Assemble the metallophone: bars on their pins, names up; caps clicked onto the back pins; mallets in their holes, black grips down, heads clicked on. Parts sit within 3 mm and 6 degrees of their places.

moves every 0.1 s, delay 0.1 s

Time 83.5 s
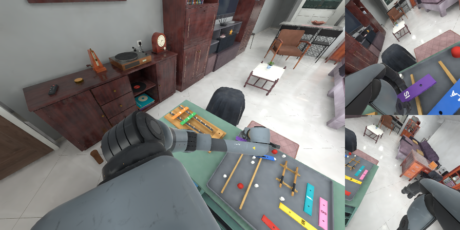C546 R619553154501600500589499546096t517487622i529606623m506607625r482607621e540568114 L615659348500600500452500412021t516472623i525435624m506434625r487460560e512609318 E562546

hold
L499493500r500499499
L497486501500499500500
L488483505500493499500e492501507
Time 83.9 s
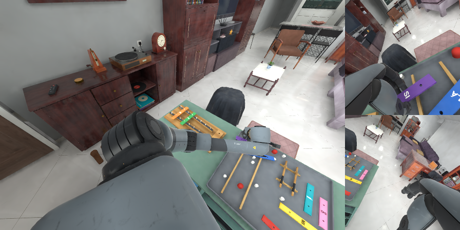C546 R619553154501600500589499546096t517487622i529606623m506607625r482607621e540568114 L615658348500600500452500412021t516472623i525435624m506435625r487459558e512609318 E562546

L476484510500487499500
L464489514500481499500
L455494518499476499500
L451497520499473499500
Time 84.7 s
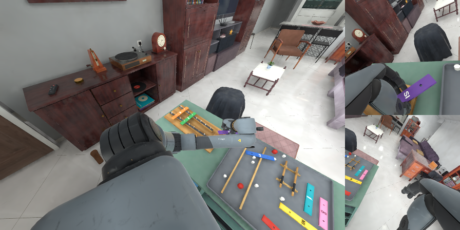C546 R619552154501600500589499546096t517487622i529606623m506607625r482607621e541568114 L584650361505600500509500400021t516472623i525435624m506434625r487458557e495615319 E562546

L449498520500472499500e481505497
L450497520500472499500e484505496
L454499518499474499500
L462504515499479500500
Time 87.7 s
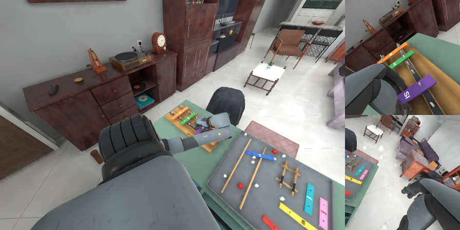C546 R619552154501600500589499546096t517487622i529606623m506607625r482607621e541568114 L550659375506600505569499428027t516475623i526431625m506431625r487458557e483620314 E562546

Lr500501505
L500497500t501501500r500501506
L500492500
L500484500r500500503
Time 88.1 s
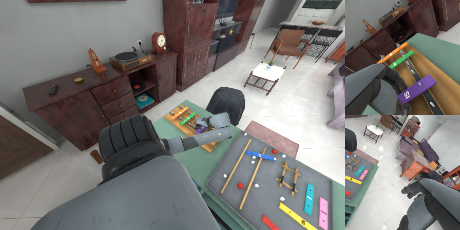C546 R619552154501600500589499546096t517487622i529606623m506607625r482607621e541568114 L549659374506600505569499428028t516475623i526431625m506430625r487460563e483620314 E562546

L502477499500501500500e501497506
L509474495500504500500r500500501e504496507
L520475488500509500500e509496505
L530482482499513500500e513497502
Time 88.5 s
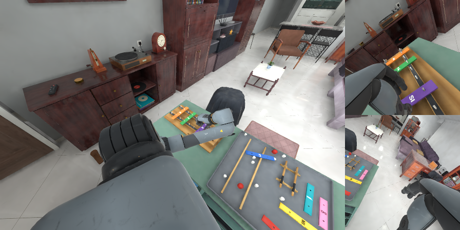C546 R619552154501600500589499546096t517487622i529606623m506607625r482607621e541568114 L552648373507600505566499425029t517476623i526431625m506430625r487460566e485619316 E562546

L537492477499516500500e515498500
L541500475500517500500e516498499
L542503475500518499500e516497499
L542504475499518499500e517497498
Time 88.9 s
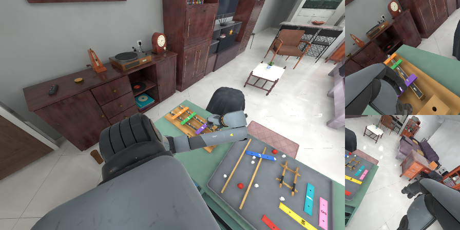C546 R619553154501600500589499546096t517487622i529606623m506607625r482607621e540568114 L566645364507600503549499413029t517476623i526431625m506430625r487460567e491618316 E562546

L542504475499518499500e518496498
L542503474500518499500e518496498
L542503474500518499500e519495498
L542504475499518499500
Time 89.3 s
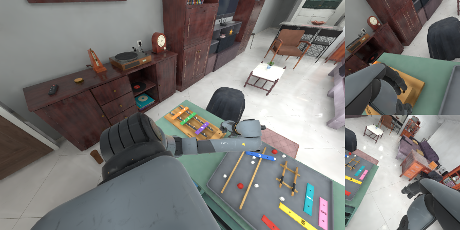C546 R619553154501600500589499546096t517487622i529606623m506607625r482607621e540568114 L585647353508600501523499403029t517476623i526431625m506430625r487460567e499616315 E562546

L541504475499518499500
L541504475500518499500
L542503475500518499500
L541503476499517499500
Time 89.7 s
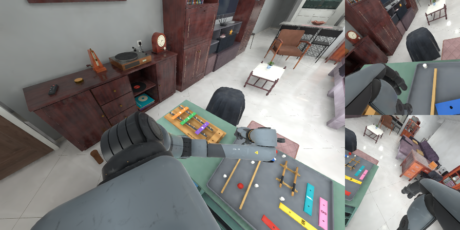C546 R619553154501600500589499546096t517487622i529606623m506607625r482607621e541568114 L606649340508600498492498400029t517476623i526431625m506430625r487460567e511612313 E562546

L538504477499516499500
L532508480500514499500e517489500
L524513485500511499500e513489505
L514515493500506499500e508492504
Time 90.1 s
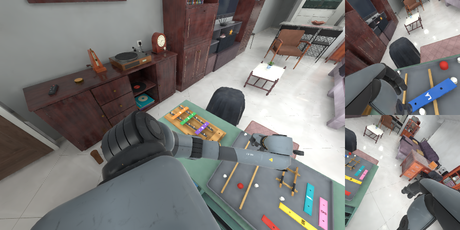C546 R619553154501600500589499546096t517487622i529606623m506607625r482607621e540568114 L620651331507600496472498404029t517476623i526431625m506430625r487460567e518608311 E562546

L505513498499503499500
L501509500
hold
hold
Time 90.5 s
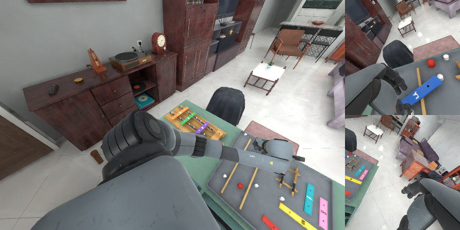C546 R619553154501600500589499546096t517487622i529606623m506607625r482607621e540568114 L624657329508600495466498406029t517476623i526431625m506430625r487460567e520607312 E562546

hold
hold
L501502500501500502500
L504505500502500503500
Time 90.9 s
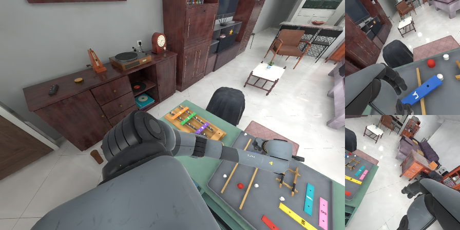C546 R619553154501600500589499546096t517487622i529606623m506607625r482607621e541568114 L624657329507600495466498406029t517476623i526431625m506430625r487460567e521606312 E562546

L507507499503500504500
L507510499504499505500
L504511500
L501512501501500501500
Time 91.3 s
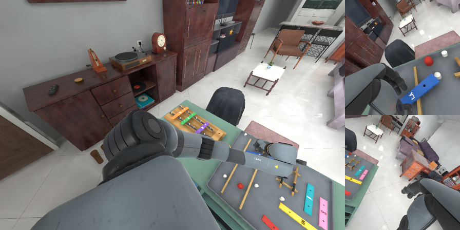C546 R619553154501600500589499546096t517487622i529606623m506607625r482607621e540568114 L626661329501600499467500406029t517476623i526431625m506430625r487460567e526604309 E562546

L499511501
L500508500
L500506500
L500504499
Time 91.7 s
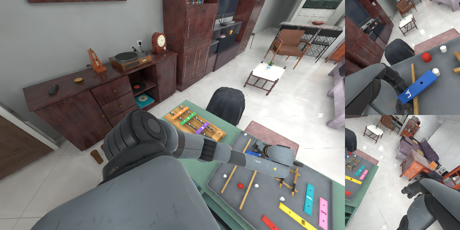C546 R619553154501600500589499546096t517487622i529606623m506607625r482607621e541568114 L626665329501600500466500406029t517476623i526431625m506431625r487460567e527603307 E562546

L500503499i500499500
hold
hold
L500501500t500496500i500504500m500505500
L500500500
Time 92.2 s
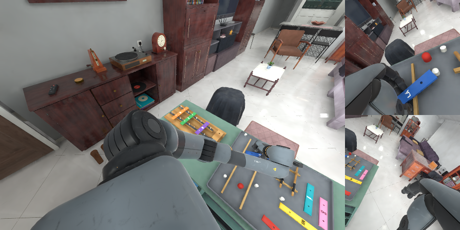C546 R619553154501600500589499546096t517487622i529606623m506607625r482607621e541568114 L627665329501600500466501406028t517476623i526431624m506431625r487460567e528603306 E562546

Lt500496500i500505500m500505500
Lt500501500i500501500m500501500
Lt500495499i500502499m500503499r500500499
Lt501488497i500505498m500506497r500500497
Lt501484496i499507498m500507497
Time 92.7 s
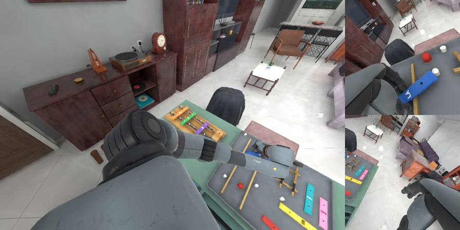C546 R619553154501600500589499546096t517487622i529606623m506607625r482607621e541568114 L626665329501600500466500406022t517473623i525434624m506434624r487460565e527603307 E562546

L500499500r500500497
L500496500m500507498r500500497
L500493500i499507498r500500497
L500491500r500500497
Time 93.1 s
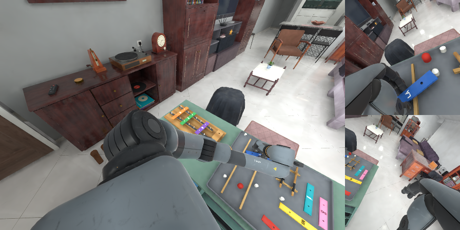C546 R619553154501600500589499546096t517487622i529606623m506607625r482607621e540568114 L626664329501600500466500406021t517472623i525434624m506434624r487460562e527603307 E562546

L499490501
L500491500r500499497
L500493500
L500495500
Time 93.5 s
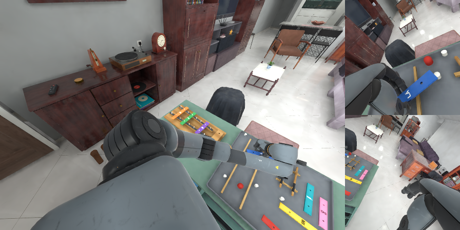C546 R619553154501600500589499546096t517487622i529606623m506607625r482607621e540568114 L626660329501600500466500406021t517472623i525435624m506435624r487459558e527603308 E562546

Lr500499499
hold
hold
L500493501
L498487503500502500500
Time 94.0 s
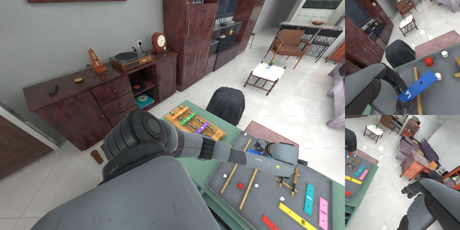C546 R619553154501600500589499546096t517487622i529606623m506607625r482607621e540568114 L626658329501600500466500406021t517472623i525435624m506435624r487458557e526603308 E562546

L492483510500508500500
L486484518500514500500
L479489528500522500500e464506535
L474494535500528500500e455504540
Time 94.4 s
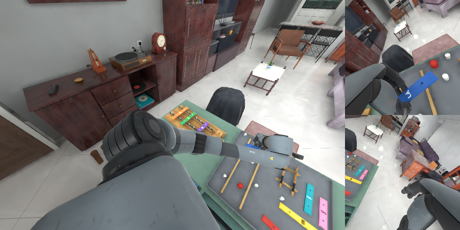C546 R619553154501600500589499546096t517487622i529606623m506607625r482607621e540568114 L621652336501600500447500415021t517472623i525435624m506435624r487458557e516606319 E562546

L470497539500531500500e452499539
L469497540499532500500e452492538
L468496539499532500500
L466497538500533499500
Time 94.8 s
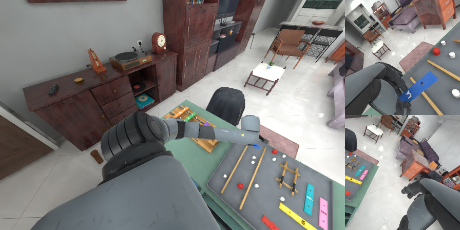C546 R619553154501600500589499546096t517487622i529606623m506607625r482607621e540568114 L609651351500600500417500444021t516472623i525435624m506435624r487458557e501604331 E562546

L462497535500532499500t503485496r500499499
L458496532501531499500
L455496528501531499500
L453497525501530499500
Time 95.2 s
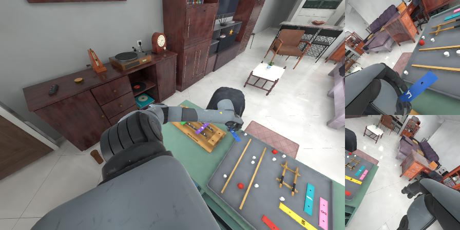C546 R619553154501600500589499546096t517487622i529606623m506607625r482607621e541568114 L590649367501600502400501495021t517472623i525434624m506435624r486457556e478591347 E562546

L451498523501528499500
L451497521501527499500
L450497520501528499500
L451497519501528500500
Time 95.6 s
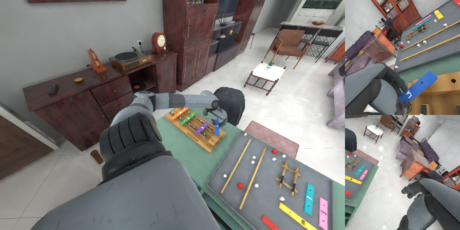C546 R619553154501600500589499546096t517487622i529606623m506607625r482607621e541568114 L571648375504600504405502532021t518472623i525434624m506435624r486457556e468583350 E562546

L453498517501526500500
L457499516501524499500
L464505513501519499500
L474510509500514500500
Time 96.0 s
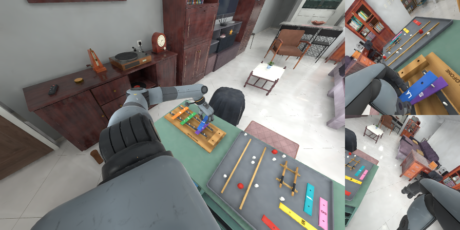C546 R619553154501600500589499546096t517487622i529606623m506607625r482607621e541568114 L550648384508600506426502567021t518472623i525434624m506435624r486457556e461579351 E562546

L485512505500508501500
L495511502500503501500
L499507500
L500502500
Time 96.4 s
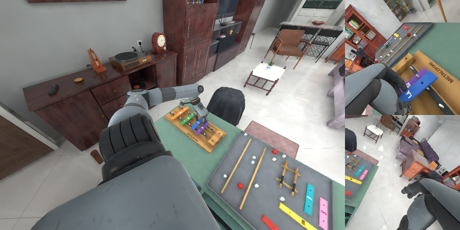C546 R619553154501600500589499546096t517487622i529606623m506607625r482607621e540568114 L546653385508600505431502572021t518472623i525434624m506435624r486457556e462580350 E562546

hold
hold
L500500500499501501500
L500501501497502501500
L500501502496502501500t501486496
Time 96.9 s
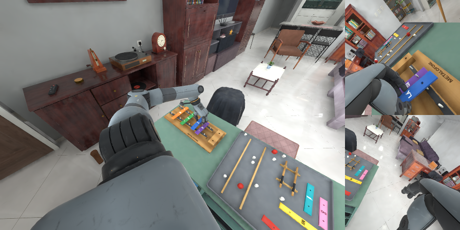C546 R619553154501600500589499546096t517487622i529606623m506607625r482607621e541568114 L546653385507600504431502573021t518472623i525434624m506435624r486457556e463581350 E562546

L500501502497502501500
L499502501498502501500
L499502501498502500500
L499504501498501500500
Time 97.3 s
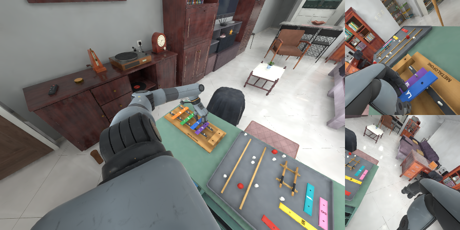C546 R619553154501600500589499546096t517487622i529606623m506607625r482607621e540568114 L546654385506600499434504575021t517472623i525434624m506435624r486457556e467582350 E562546

L500505500
L500507500
L500507500
L500507500
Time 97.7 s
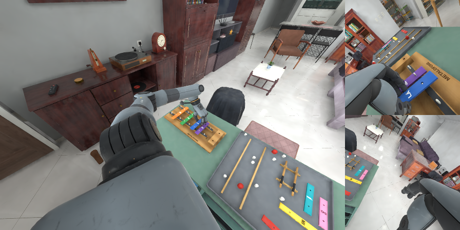C546 R619553154501600500589499546096t517487622i529606623m506607625r482607621e540568114 L546656386506600497434506575021t517472623i525434624m506435624r486457556e469583350 E562546

L500507500
hold
hold
hold
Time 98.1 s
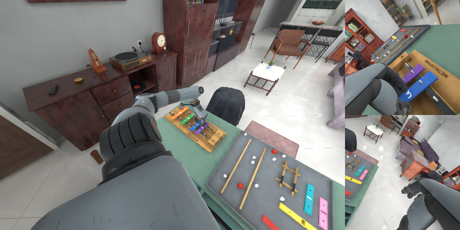C546 R619553154501600500589499546096t517487622i529606623m506607625r482607621e541568114 L546659386506600498434506575021t517472623i525434624m506435624r486457556e470585350 E562546

Lt501489497i500505499m500505498
Lt500496499i500502499m500502499
Lt500501500i500499500m500499500
Lt500501500i500499500m500499500
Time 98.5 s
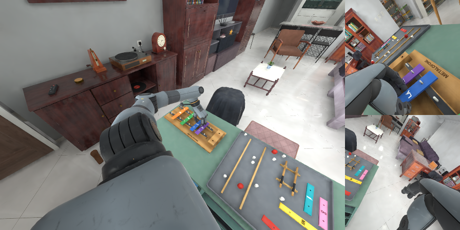C546 R619553154501600500589499546096t517487622i529606623m506607625r482607621e540568114 L546659386506600498434505575022t517473623i525434624m506435624r486457556e470585350 E562546

Lt500501500i500498500m500498500
Lt500501500m500498500
Lm500498500
L500500500
Lm500498501
hold
Lm500498501
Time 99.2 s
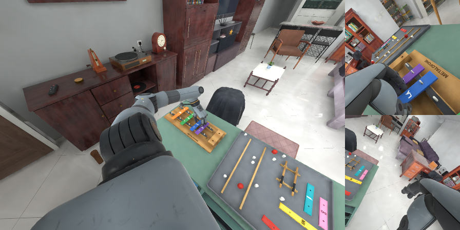C546 R619553154501600500589499546096t517487622i529606623m506607625r482607621e541568114 L546659386506600498434505575026t517475623i525432624m506433624r486457556e470585350 E562546

L500496500
L500490500m500498500
L500483500m500498500r500501502
L500479500m500499500r500501505
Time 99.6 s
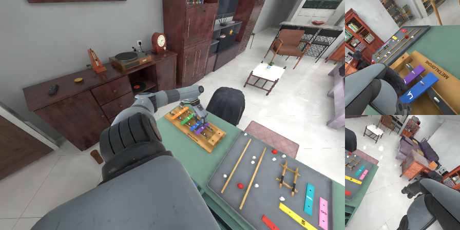C546 R619553154501600500589499546096t517487622i529606623m506607625r482607621e540568114 L546656386506600498434506575027t517475623i525432624m506431625r486457556e469584350 E562546

L499477500t500501500i500499500r500500506e492486504
L500478500r500501505
L500483500r500501505
L500489500
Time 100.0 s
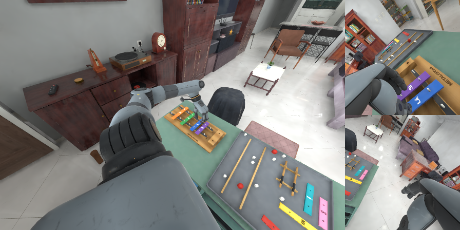C546 R619553154501600500589499546096t517487622i529606623m506607625r482607621e541568114 L546647386506600498434505575028t517475623i526431624m506430625r487458562e466579352 E562546

L500495500r500501503
hold
hold
B500500496
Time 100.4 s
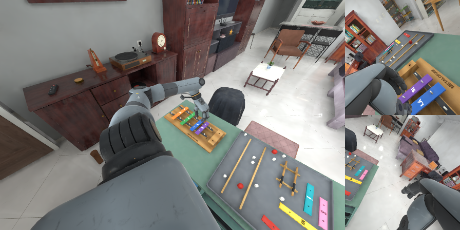C546 R619553154501600500589499546096t517487622i529606623m506607625r482607621e540568114 L546644386506600498434505575029t517476623i526431624m506430625r487460567e465578352 E562546

B500500484
B500500466
R500500498 L501499499 B500500449
L502499498 B500500438
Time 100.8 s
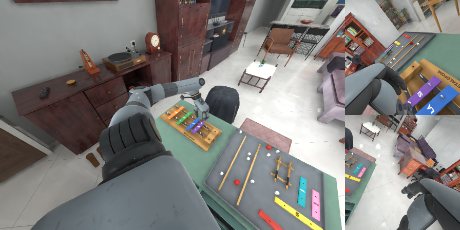C546 R619552154501600500589499546096t517487622i529606623m506607625r482607621e541568114 L546644385506600497434506575029t517476623i526431624m506430625r487460567e465578351 E562546

R500501497 B500500433
B500500433
L500500500 B500500438
R499499501 B500500447
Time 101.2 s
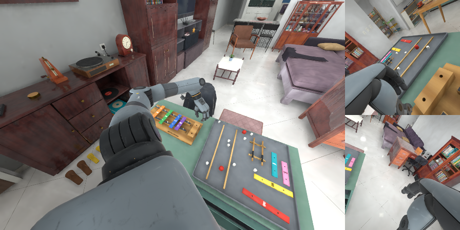C546 R619553154501600500589499546096t517487622i529606623m506607625r482607621e540569114 L546644386505600498434505575029t517476623i526431624m506430625r487460567e465578352 E562546

B500500461
L499500501 B500500478
R500500502 L498500501
hold
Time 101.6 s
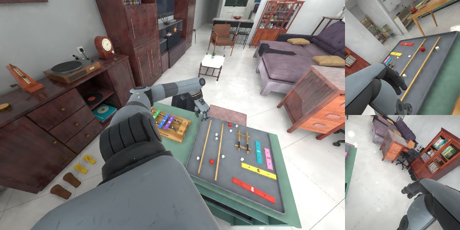C546 R619553154501600500589499546096t517487622i529606623m506607625r482607621e540569115 L546644386505600498434505575029t517476623i526431624m506430625r487460567e465578352 E562546

R500499502
hold
L500500500
hold
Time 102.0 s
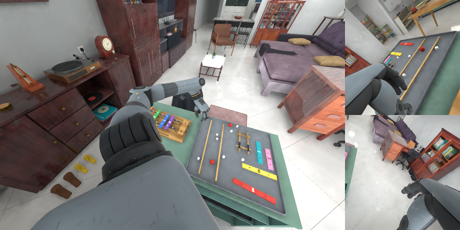C546 R619553154501600500589499546096t517487622i529606623m506607625r482607621e540568114 L546644386506600498434505575029t517476623i526431624m506430625r487460567e465578352 E562546

hold
hold
L503497496500499500500
L508495491500497500500
L514497484500495500500
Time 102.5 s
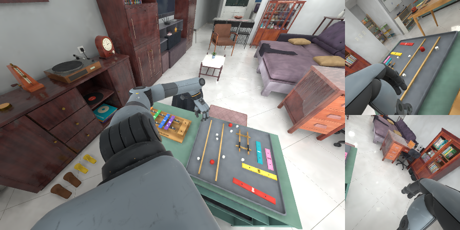C546 R619553154501600500589499546096t517487622i529606623m506607625r482607621e541568114 L546644385506600498434506575029t517476623i526431624m506430625r487460567e465578352 E562546

L520500477500493500500
L527502469500490500500
L532504464500489500500
L535504461500488500500
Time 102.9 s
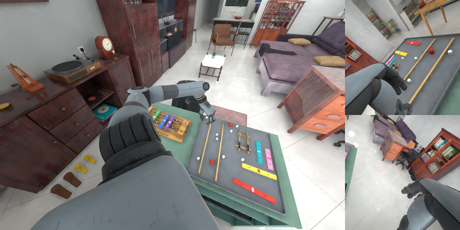C546 R619553154501600500589499546096t517487622i529606623m506607625r482607621e541568114 L555644375505600498426505567029t517476623i526431624m506430625r487460567e463578351 E562546

L536503460500487500500e504503500
L535503459500486500500
L533504458500485500500
L531504457500482500500
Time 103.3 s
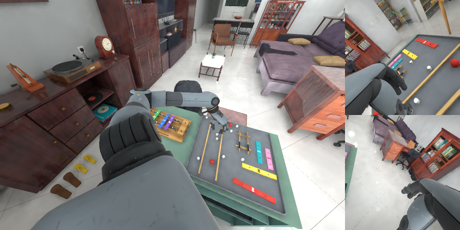C546 R619552154501600500589499546096t517487622i529606623m506607625r482607621e541568114 L570645358505600499414505551029t517476623i526431624m506430625r487460567e465580351 E562546

R500500501 L528505455500478500500
L525504451500474500500e507534483
L522504449500471500500e510547473
L519504449500469501500e515552465
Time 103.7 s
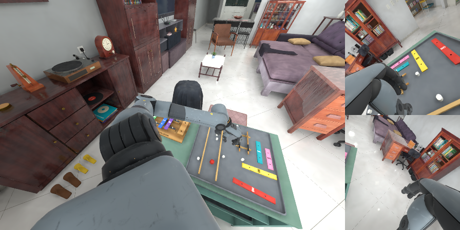C546 R619553154501600500589499546096t517487622i529606623m506607625r482607621e541568114 L583647338504600500403504522029t517476623i526431624m506430625r487460567e469589347 E562546

L516504451500467501500
L514504452500466501500
R500500499 L513504452500466501500
L511504452500466502500
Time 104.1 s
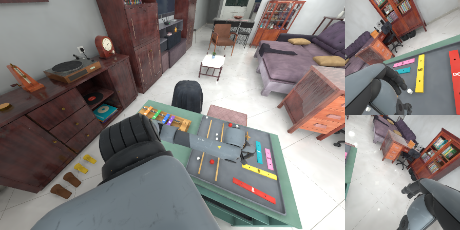C546 R619553154501600500589499546096t517487622i529606623m506607625r482607621e541568114 L591649313503600500405503468029t517476623i526431624m506430625r487460567e481614325 E562546

L510504453500466502500
L510504455500467502500
L508506458500470502500e539505461
L506510466500476502500e532498476
